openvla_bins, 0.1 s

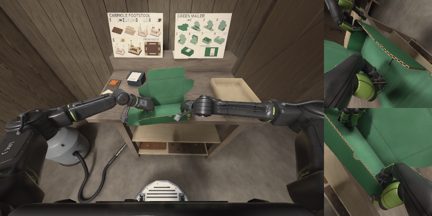R 140 44 620, 18 59 79, -35 -71 61, 23, tips 15 28 125, 24 66 125, 7 66 125, -10 40 66, -22 39 59. L -84 17 690, 2 27 96, -100 -2 3, 0, tips 13 -33 124, 22 -43 123, 6 -47 122, -10 -44 55, -22 -42 51. Base. Head 0 49. Camera 1409, 0 -66 -75

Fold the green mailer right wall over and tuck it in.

128 130 130 128 128 128 53 128 128 128 128 128 128 128 128 128 128 128 128 128 128 128 128 128 128 128 128 128 0 128 128 128 128 128 128 128 128 128 128 128 128 128 128 128 128 128 128 128 128
